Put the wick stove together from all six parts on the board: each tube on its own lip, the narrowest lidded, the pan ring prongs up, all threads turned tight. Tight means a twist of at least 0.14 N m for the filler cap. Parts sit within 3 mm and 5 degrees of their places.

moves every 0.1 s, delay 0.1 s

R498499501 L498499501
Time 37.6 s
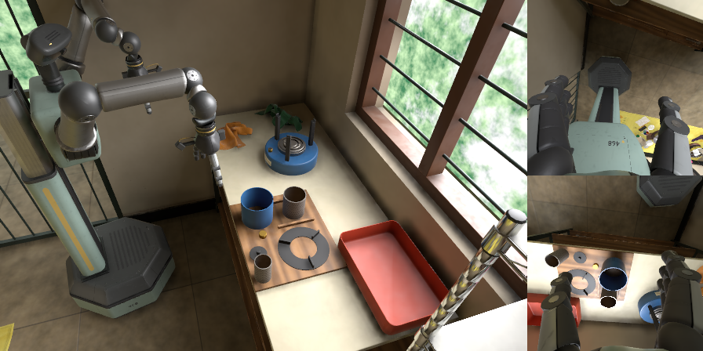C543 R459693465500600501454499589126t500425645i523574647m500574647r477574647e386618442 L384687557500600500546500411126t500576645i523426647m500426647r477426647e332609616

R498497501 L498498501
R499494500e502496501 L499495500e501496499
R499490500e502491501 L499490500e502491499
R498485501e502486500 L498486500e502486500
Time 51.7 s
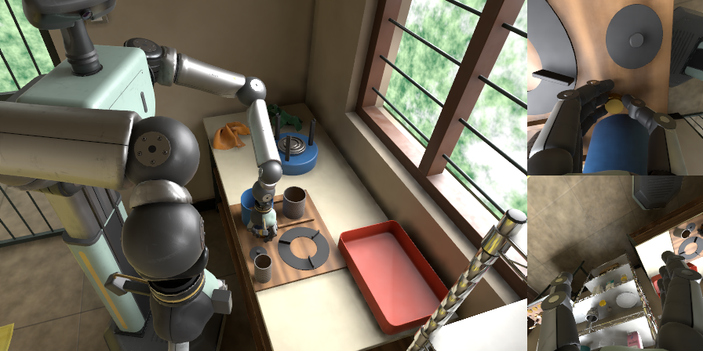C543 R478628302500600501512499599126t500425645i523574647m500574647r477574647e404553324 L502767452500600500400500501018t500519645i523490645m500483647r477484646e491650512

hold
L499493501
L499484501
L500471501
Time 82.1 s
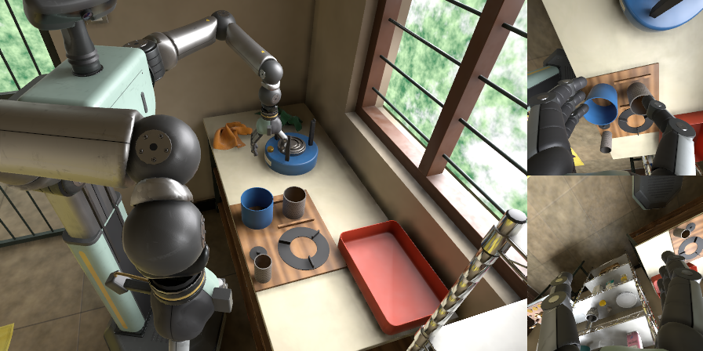C543 R478628302500600501512499599126t500425645i523574647m500574647r477574647e404554324 L507712510500600500600500498085t500550645i523452647m500448647r477451647e466616566

L496503447e535493461
L496505447
L496506448
L496507448500501500500
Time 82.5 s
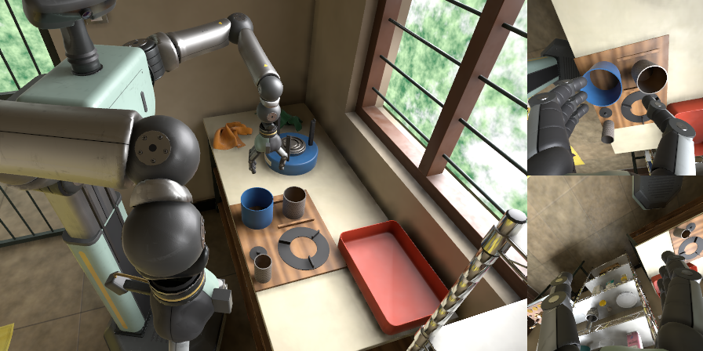C543 R478628302500600501512499599126t500425645i523574647m500574647r477574647e404553324 L506714487500600500600500498082t500550645i523452647m500451647r477451647e481614550

L496508448
L496509448
L496510450e518508452
L496511450e515508450
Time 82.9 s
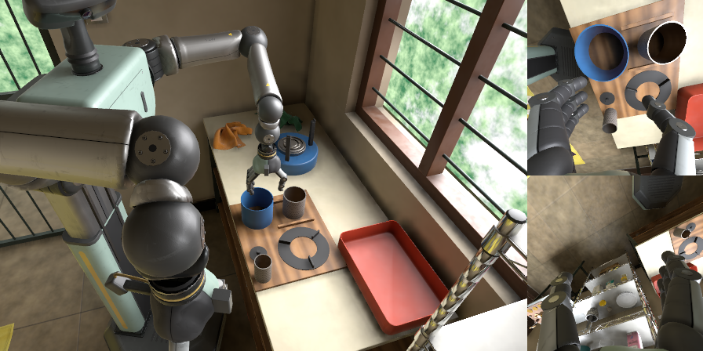C543 R478628302500600501512499599126t500425645i523574647m500574647r477574647e404553324 L505718463500600501600500497082t500550645i523451647m500451647r477451647e492617530

L496513449499501500500
L497514450
L497515451
L496517450
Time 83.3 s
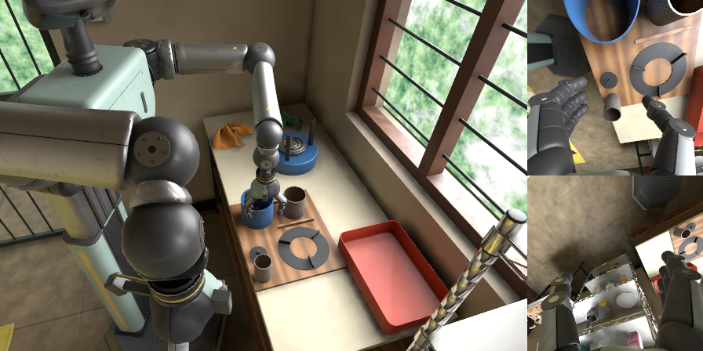C543 R478628301500600501512499599126t500425645i523574647m500574647r477574647e404554324 L503724441500600500600500496082t500550645i523451647m500451647r477451647e497622508

L496519453
L497521455
L498521465500501499500
L498521475
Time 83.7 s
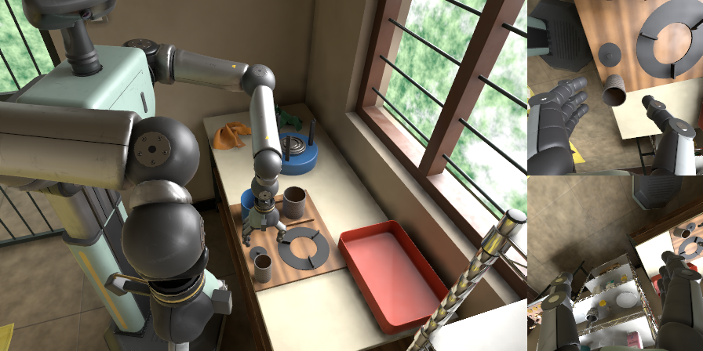C543 R478628301500600501512499599126t500425645i523574647m500574647r477574647e404553324 L502732419500600500600500496082t500550645i523451647m500451647r477451647e496629486

L498518487
L499514498
L499508502
hold
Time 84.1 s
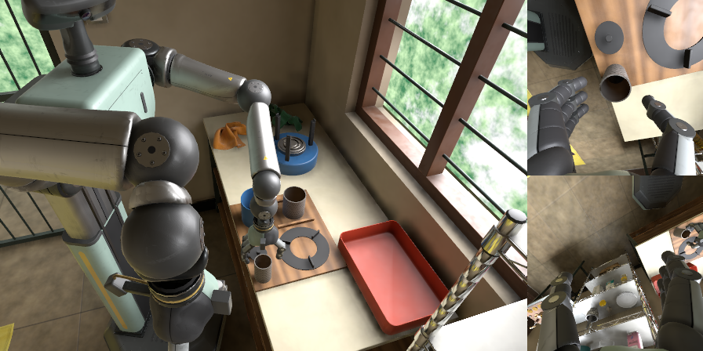C543 R477628301500600501512499599126t500425645i523574647m500574647r477574647e404553324 L502741412500600501600500495082t500550645i523451647m500451647r477451647e494635477

hold
hold
hold
hold
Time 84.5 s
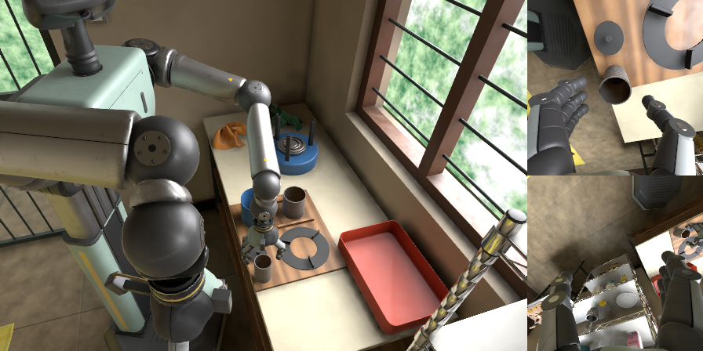C543 R478628302500600501512499599126t500425645i523574647m500574647r477574647e404553324 L502741412500600500600500495082t500550645i523451647m500451647r477451647e494635477

hold
L499499502
L499499502
hold
hold
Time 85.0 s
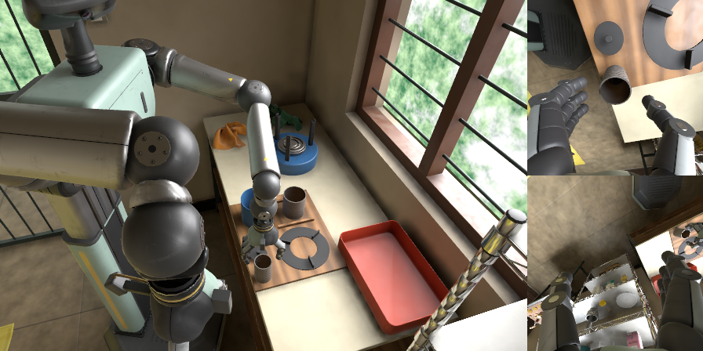C543 R478628302500600501512499599126t500425645i523574647m500574647r477574647e404553324 L502741412500600500600500495082t500550645i523451647m500451647r477451647e494635478

L499504500t500497500i500503500m500502500r500503500
L498509500t500494500i500507500m500506500r500507500
L498516500t500490500i500510500m500509500r500510500e496508493
L498520500t500490500i500512500m500511500r500511500e495511492
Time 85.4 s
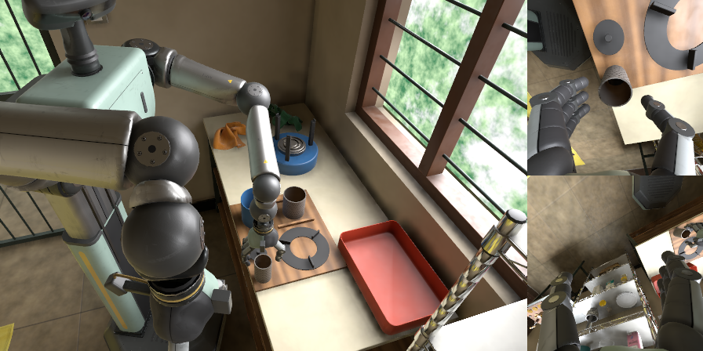C543 R478628302500600501512499599126t500425645i523574647m500574647r477574647e404553324 L502744412500600500600500495076t500548645i523455647m500454647r477455647e493637477

L499517500t500492500i500512500m500511500r500512500e496509492
L499512501t500494500i500510500m500511500r500511500e497507495
L499506501t500493500i500505500m500505500r500505500
Lt500495500i500504500m500506500r500504500
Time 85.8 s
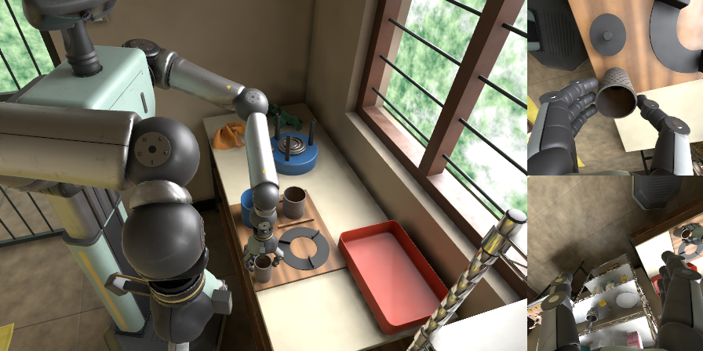C543 R478628301500600501512499599126t500425645i523574647m500574647r477574647e404554324 L501751411500600500600500495056t500539645i523468647m500466647r477468647e492640474

Lt500497499i500501499m500502499r500501499
Lt500492498i500504499m500506499r500504499
Lt500486497i500506499m500509498r500506499
Lt500485497i500506499m500510498r500506499
Lt500485497i500507499m500513498r500507499
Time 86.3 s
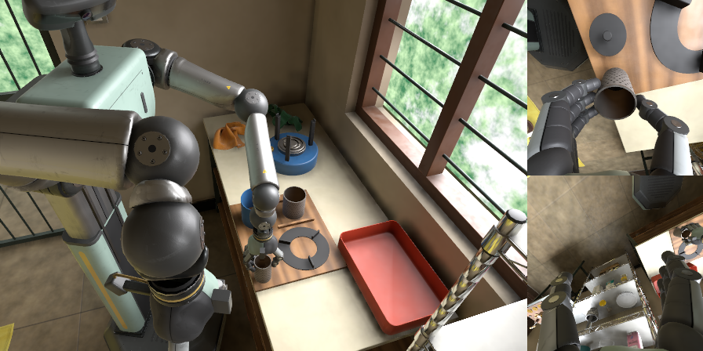C543 R478628302500600501512499599126t500425645i523574647m500574647r477574647e404554324 L501751411500600500600500495053t500536645i523472646m500465647r477472646e492641474

Lt500485497i500507499m500515497
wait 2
L499493501
L499486502
L501478508
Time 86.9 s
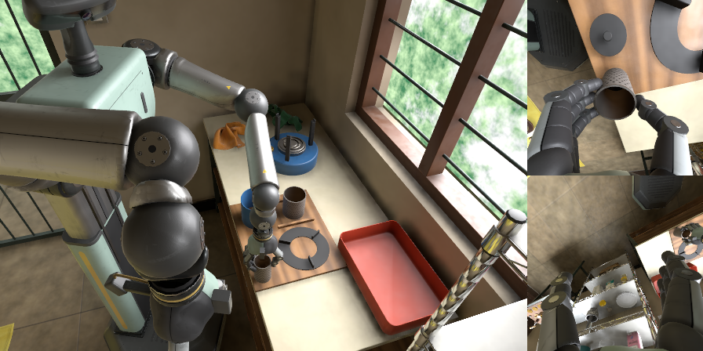C543 R478628302500600501512499599126t500425645i523574647m500574647r477574647e404554324 L501750411500600500600500495052t500535645i523473646m500466647r477474646e492640475

L502473516
L505469528
L506467538
L507467543
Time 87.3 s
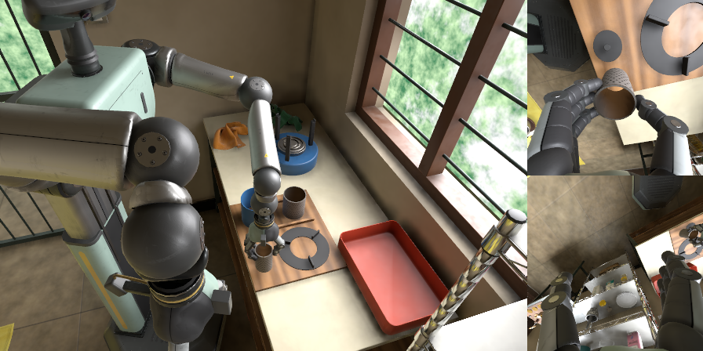C543 R478628301500600501512499599126t500425645i523574647m500574647r477574647e404554324 L503740418501600500600499495052t500535645i523473646m500466647r477474646e495633483

L507470544
L508471545
L509471546
L508473545e495478542
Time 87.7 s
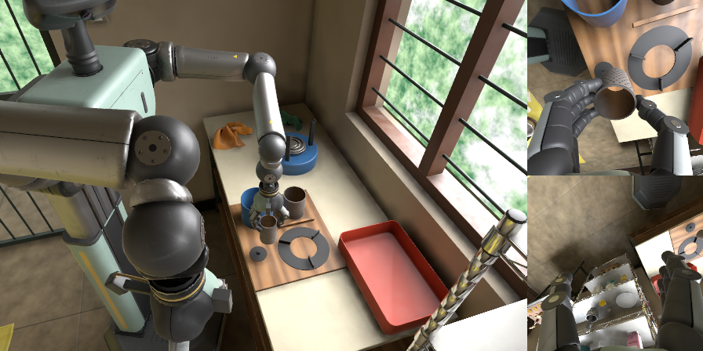C543 R478628302500600501512499599126t500425645i523574647m500574647r477574647e404554324 L507726437501600500600499495052t500535645i523473646m500466647r477474646e498624504

L508474546e493478541
L509475547e490475541
L508476548e487472539
L508475548e485477537
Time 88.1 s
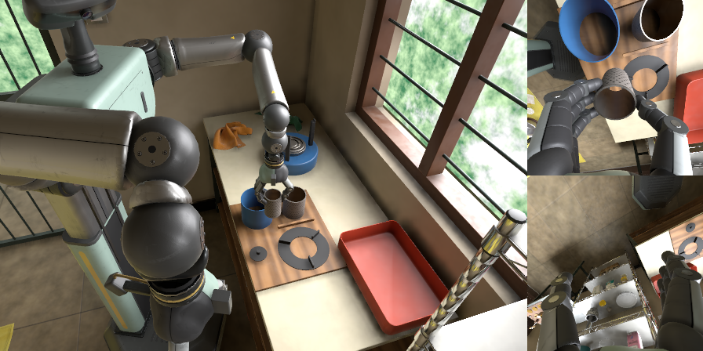C543 R478628302500600501512499599126t500425645i523574647m500574647r477574647e404554324 L511715456501600500600499495052t500535645i523473646m500466647r477474646e494614523

L509476548e483484537
L508480548e481488536
L509480548e479489535
L510479549e478491533
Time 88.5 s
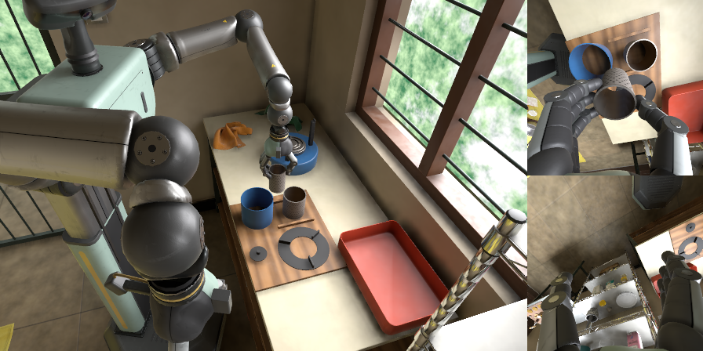C543 R477628302500600501512499599126t500425645i523574647m500574647r477574647e404554324 L515706477500600500600500495052t500535645i523473646m500466647r477474646e487606540

L510481549500500500500e478488528
L509483550e477486526
L509483550e477489524
L509485550e480495520
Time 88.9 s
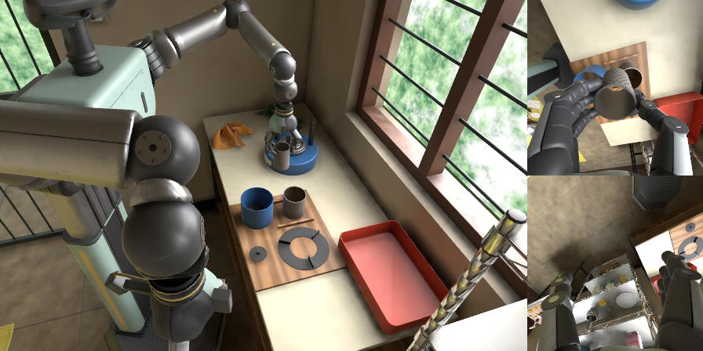C543 R478628302500600501512499599126t500425645i523574647m500574647r477574647e404554324 L520697499500600500600500495052t500535645i523473646m500466647r477474646e476600554

L510487550e482500518
L510489550e483500516
L510491551500500500500e485500513
L510493551
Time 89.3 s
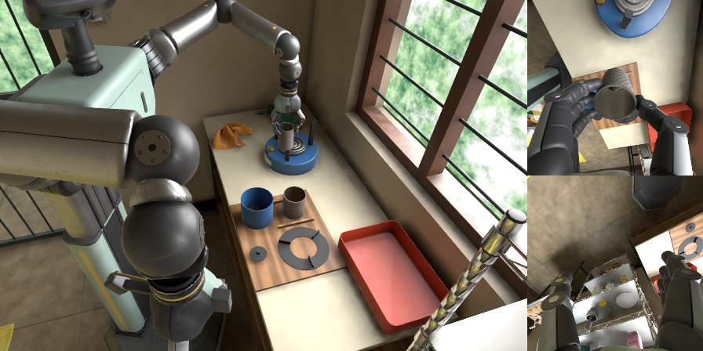C543 R478628302500600501512499599126t500425645i523574647m500574647r477574647e404554324 L524692521500600500600500495052t500535645i523473646m500466647r477474646e467599563

L510496551
L510500552
L510506552
L510513549
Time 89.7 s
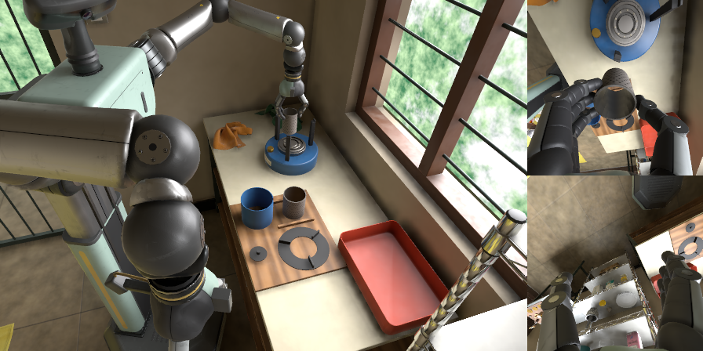C543 R478628302500600501512499599126t500425645i523574647m500574647r477574647e404554324 L529691547499600499600501495052t500535645i523473646m500466647r477474646e461602568

L509519546
L507528541
L507535535
L505542527
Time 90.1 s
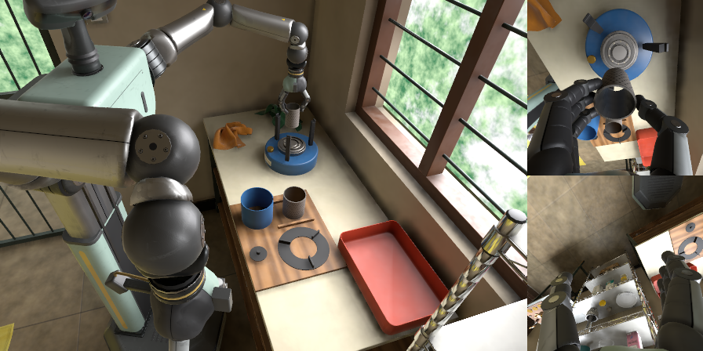C543 R478628302500600501512499599126t500425645i523574647m500574647r477574647e404554324 L533699564499600499600501495052t500535645i523473646m500466647r477474646e463606567

L503546519e512529494
L501544510e510530494
L500540505e509526493
Re503499500 L500527501e506518495
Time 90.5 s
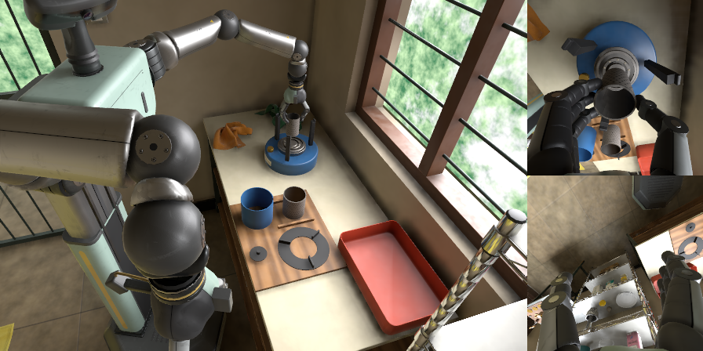C543 R478628302500600501512499599126t500425645i523574647m500574647r477574647e404554324 L535719573499600500600501495052t500535645i523473646m500466647r477474646e467616565

L498517500
L499507499
hold
L499498499500500499500
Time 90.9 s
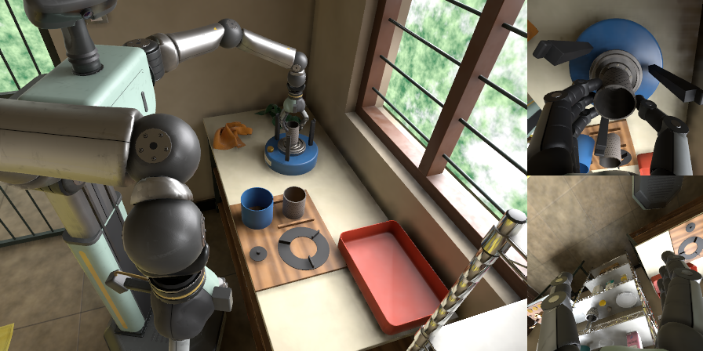C543 R478628302500600501512499599126t500425645i523574647m500574647r477574647e404554324 L535728574499600500600501495052t500535645i523473646m500466647r477474646e469622563

hold
hold
Li500507498m500514498
hold
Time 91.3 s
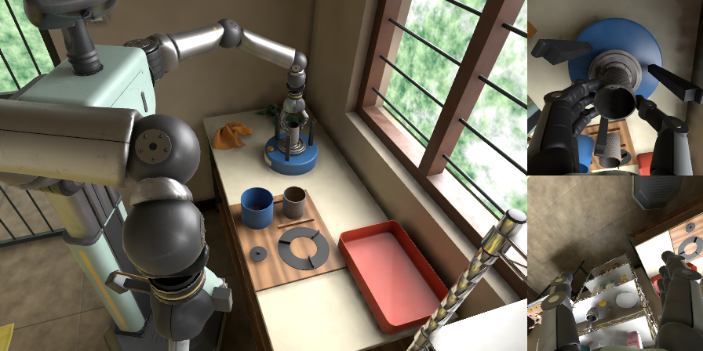C543 R478628302500600501512499599126t500425645i523574647m500574647r477574647e404554324 L535728574500600500600500495052t500535645i523473646m500466647r477474646e469622564

L498498499
hold
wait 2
L499500499
L499501498
